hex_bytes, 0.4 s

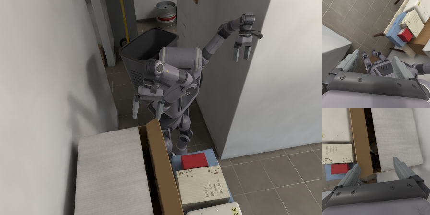R -90 702 605, -19 81 -55, -92 -35 -20, 94. L 435 759 1081, -5 92 -38, -80 -27 -54, 94. Camera 2182, -3 73 68, 100 4 0

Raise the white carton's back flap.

7A397596A56C73E68F0008007FF800800800800000
